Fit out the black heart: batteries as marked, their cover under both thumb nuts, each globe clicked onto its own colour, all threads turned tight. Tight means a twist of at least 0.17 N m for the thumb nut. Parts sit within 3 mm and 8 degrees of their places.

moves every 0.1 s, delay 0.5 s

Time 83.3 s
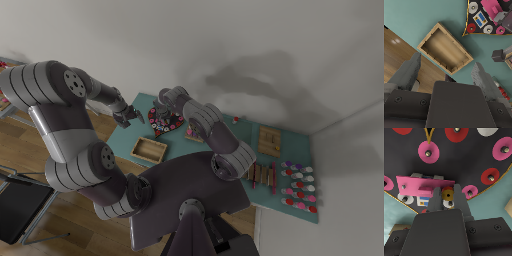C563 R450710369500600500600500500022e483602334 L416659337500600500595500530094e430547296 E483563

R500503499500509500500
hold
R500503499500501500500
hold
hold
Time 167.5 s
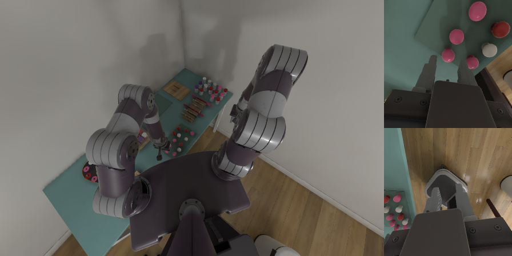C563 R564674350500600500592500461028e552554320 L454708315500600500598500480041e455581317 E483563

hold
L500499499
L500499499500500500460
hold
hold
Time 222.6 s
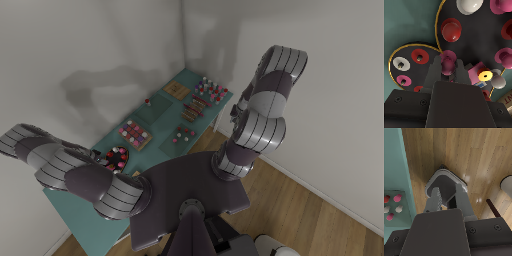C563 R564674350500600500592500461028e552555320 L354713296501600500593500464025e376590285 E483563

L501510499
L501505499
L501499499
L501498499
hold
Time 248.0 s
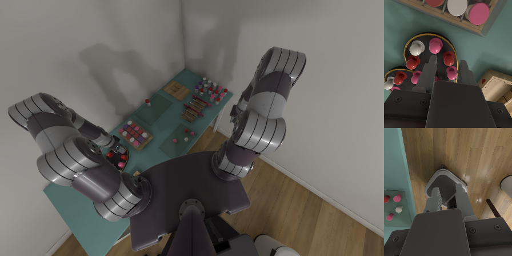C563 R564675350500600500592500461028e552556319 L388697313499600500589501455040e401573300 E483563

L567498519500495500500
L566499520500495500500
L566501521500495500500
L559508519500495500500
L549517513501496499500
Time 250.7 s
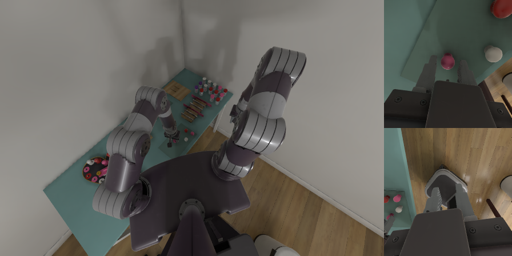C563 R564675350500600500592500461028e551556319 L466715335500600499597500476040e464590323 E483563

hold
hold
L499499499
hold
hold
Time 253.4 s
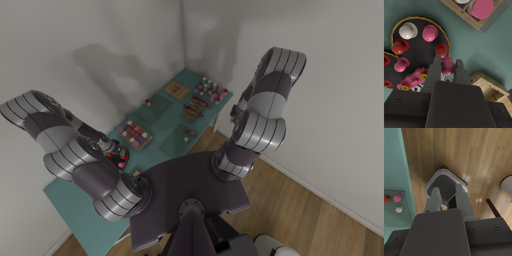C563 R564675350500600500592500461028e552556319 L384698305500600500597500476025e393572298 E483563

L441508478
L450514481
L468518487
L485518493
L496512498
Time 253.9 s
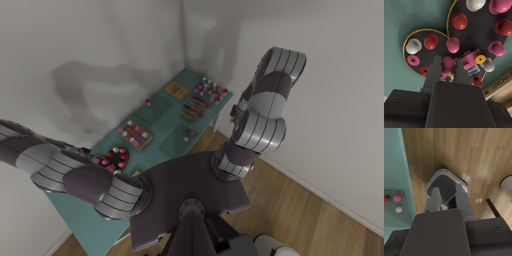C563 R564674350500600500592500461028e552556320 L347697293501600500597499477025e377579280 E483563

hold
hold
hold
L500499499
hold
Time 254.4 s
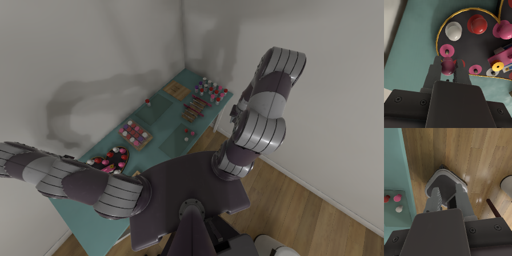C563 R564674350500600500592500461028e553556320 L326705285501600500597499477025e369595273 E483563

L501503499
L501510498
L501514498
L501513499
L501511499
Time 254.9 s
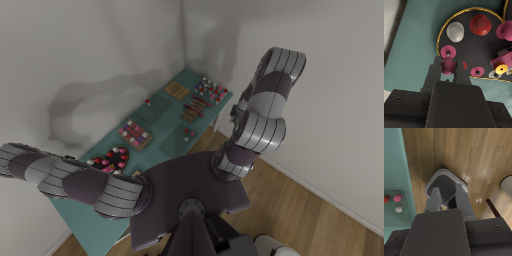C563 R564674350500600500592500461028e552556320 L325706285500600500597500477025e369596273 E483563

L501511499
L501510499
L501508499
L501507499
L501510499
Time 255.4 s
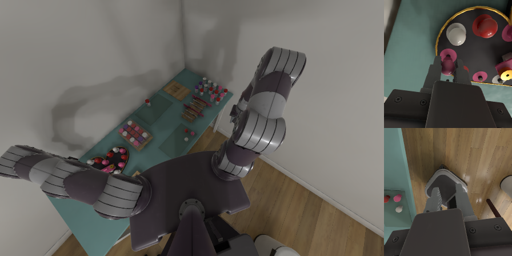C563 R564674350500600500592500461028e552556320 L325712284500600500597500477025e368601273 E483563

L501511499
hold
L501507499
L501501499
L501498499
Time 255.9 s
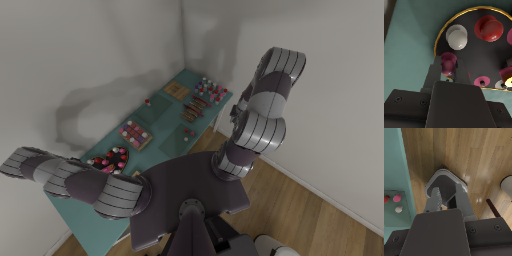C563 R564675350500600500592500461028e551556320 L324715284500600500597500477025e367605273 E483563

hold
hold
hold
L501498499500500500511
hold
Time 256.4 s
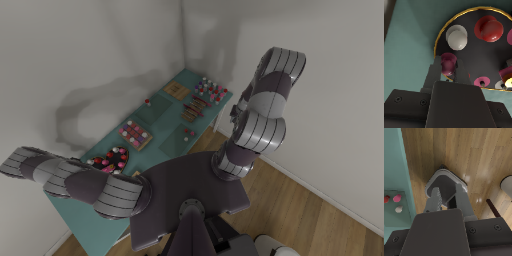C563 R564675350500600500592500461028e552556320 L325715284500600500597500477025e368605273 E483563

hold
L501498499
L501493499
L501483500
L504472501500499500500
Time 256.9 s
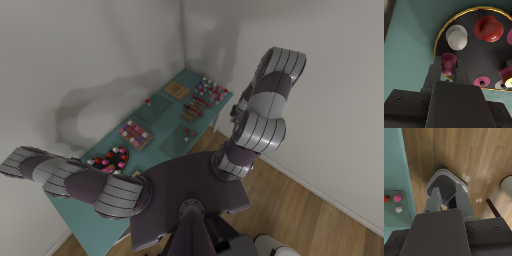C563 R564674350500600500592500461028e552556320 L326715284500600500597500477036e368604273 E483563

L511463504
L526465510500498499504
L544473518500496499500
L557484524500495499500
L563492526500495500500
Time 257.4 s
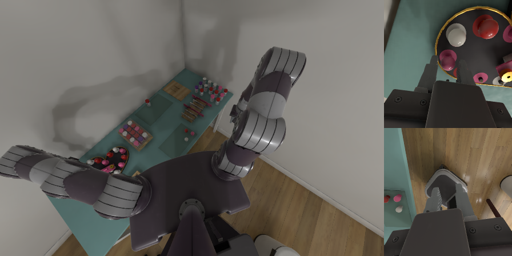C563 R564674350500600500592500461028e552556320 L326711284500600500597500477036e368601273 E483563

L565498527500495499500
L565500527500495499500
L566500527500496499500
L567499527501496499500
L567499527501495499500
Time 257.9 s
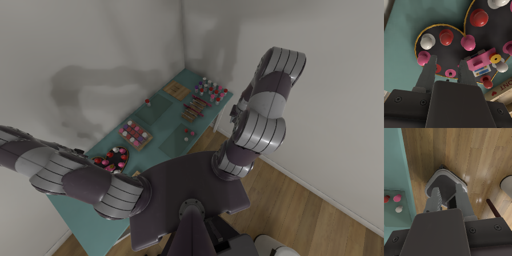C563 R564674350500600500592500461028e552556320 L345697294499600500599501483040e376581279 E483563

L566499527500495499500
L565500527500495499500
L565500527500495499500
L565499527500495500500
L564498529500495500500
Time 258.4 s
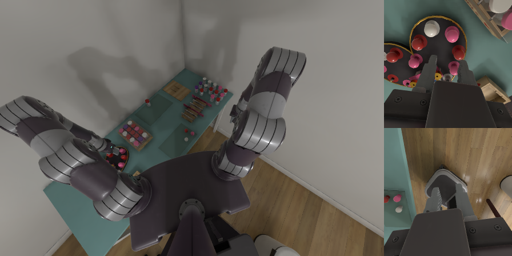C563 R564675350500600500592500461028e552556319 L380697309499600500600501492040e391573296 E483563

L564498531500495499500
L563498532500495499500
L563497531500496500500
L564497531500496500500
L565498530500495500500
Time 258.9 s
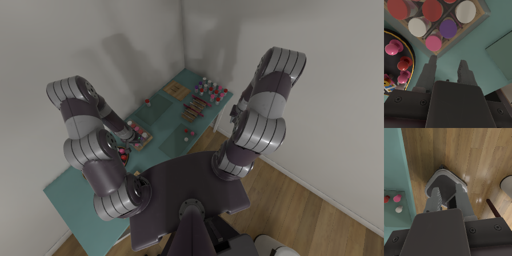C563 R564675350500600500592500461028e552556319 L414698323500600500600500501040e415571313 E483563

L566500527500495499500
L566501527501495499500
L565503527501495499500
L558509524500496498500
L547517519500496498500
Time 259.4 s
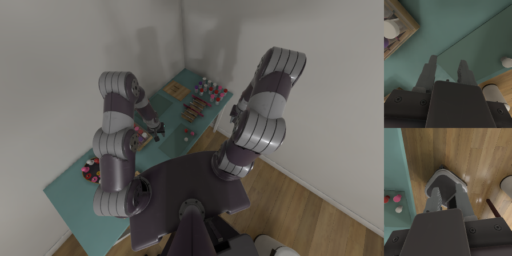C563 R564675350500600500592500461028e552556319 L447697339499600500600501510040e445572321 E483563

L532522513501497499500
L515523505
L505517501
L501508499
hold
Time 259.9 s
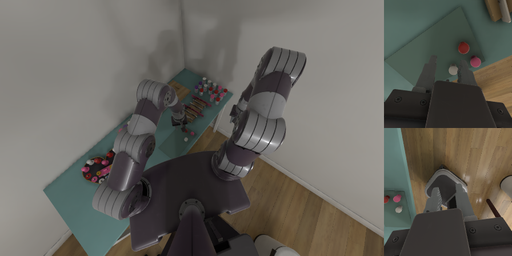C563 R564675350500600500592500461028e551556319 L480700353499600499598501518040e468580321 E483563

L499500499
hold
hold
L499509499
L499519499500499499500
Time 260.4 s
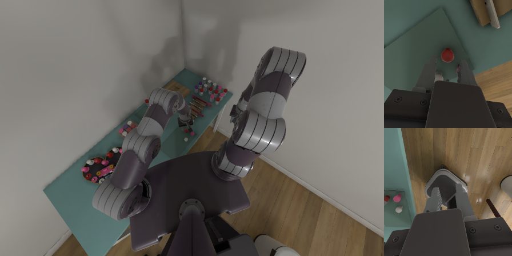C563 R564675350500600500592500461028e551555319 L486708356500600500598500520040e474591322 E483563

L499523499
L499520499
L500512499
L500503499
hold
hold
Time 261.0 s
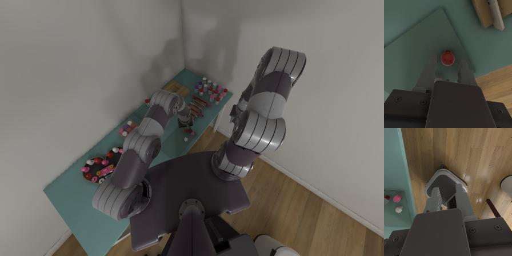C563 R564675350500600500592500461028e551556319 L486713356500600500598500521040e474595323 E483563

hold
L499499499500500500460
hold
hold
L500499499
hold
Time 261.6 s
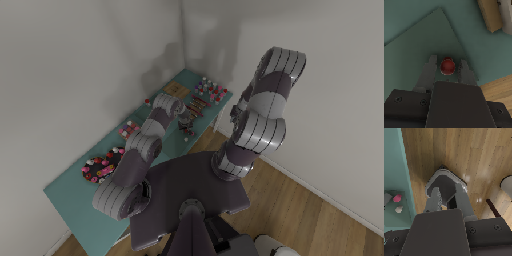C563 R564675350500600500592500461028e551555319 L486719356500600500598500521040e474601324 E483563

hold
L499489499
L499477499
L495464497
L487458493
L471462484
L455471476
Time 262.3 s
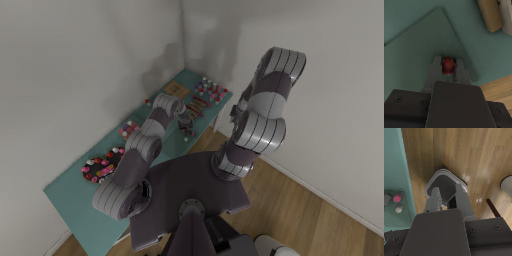C563 R564675350500600500592500461028e551556319 L486719356500600500598500521025e474601324 E483563

L445484471
L439493468499500501500
L437498466
L437500466
L438500466
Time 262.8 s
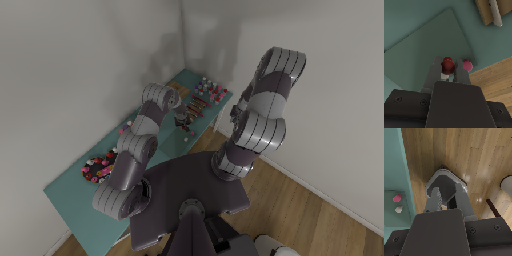C563 R563675350500600500592500461028e551556319 L480701353501600501598499521025e469583321 E483563

L438500466
L439500467
L442500468
L442500468
L440499469
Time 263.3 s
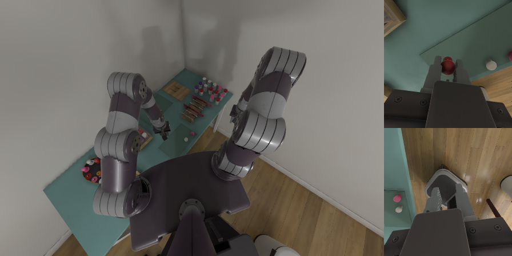C563 R564675350500600500592500461028e552556319 L449697337501600500598499521025e449572320 E483563

L438498469500500501500
L437498468
L437499468
L436499469
L435498470
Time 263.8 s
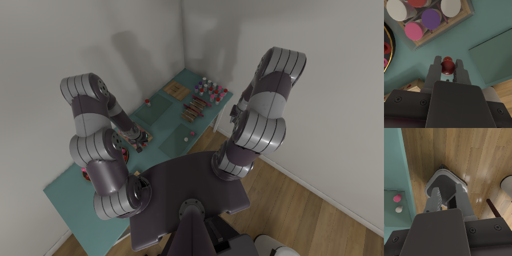C563 R564675350500600500592500461028e552556319 L418697319501600500598499521025e420571315 E483563

L435497471
L435497469
L437499466
L438501466
L439502466
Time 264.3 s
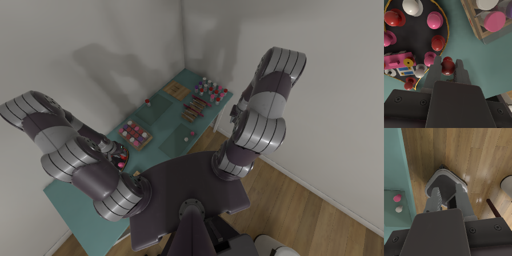C563 R564675350500600500592500461028e552556320 L386698302500600500598500520025e393571297 E483563

L444507469
L453513474
L469517483
L485519491
L495513496
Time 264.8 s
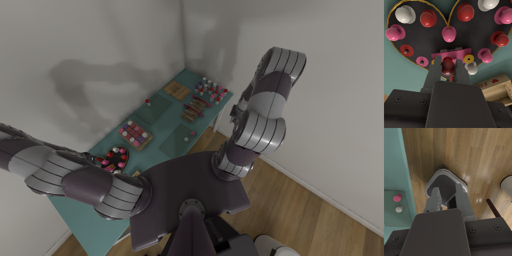C563 R564674350500600500592500461028e552556320 L353697286501600501598499520025e377575277 E483563

hold
hold
L501499499
hold
hold
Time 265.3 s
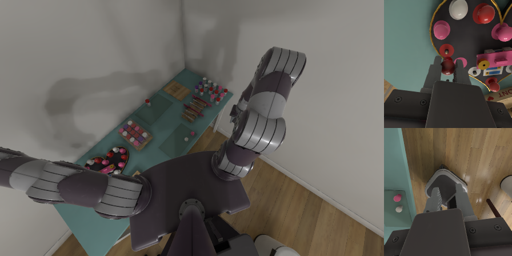C563 R564674350500600500592500461028e553556320 L333705275501600500598499521025e369589268 E483563

L502499500
hold
hold
hold
L501506499500501500500
L501513499
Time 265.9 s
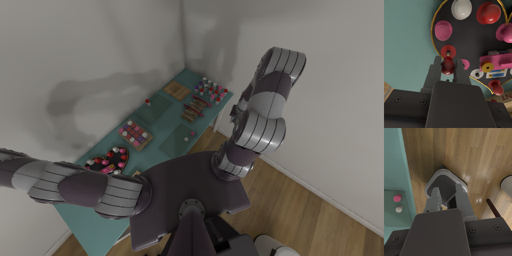C563 R564674350500600500592500461028e552556320 L332706274500600500598500521025e369590267 E483563

L500515499
L501513499
L501511500
L501510500
L501509499
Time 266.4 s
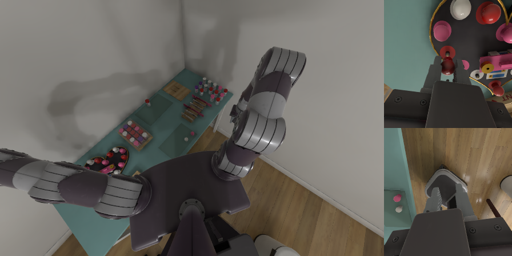C563 R564674350500600500592500461028e552556320 L333708274500600500598500520025e369591268 E483563

L501508499
L501509499
L501511499
hold
hold
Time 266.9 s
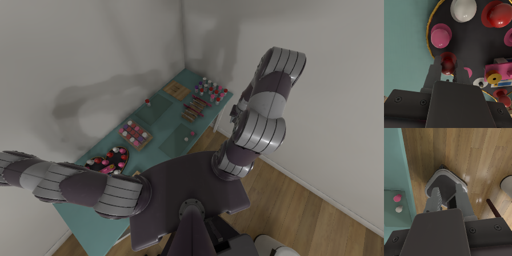C563 R564674350500600500592500461028e552556320 L333715274500600500598500520025e367598268 E483563

L501504499
L501499499
L501498499
hold
hold
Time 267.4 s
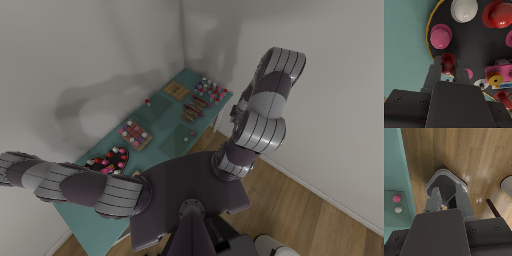C563 R563675350500600500592500461028e551556320 L331716275500600500598500520025e366599268 E483563

L501498499500500500511
hold
hold
hold
L501497500
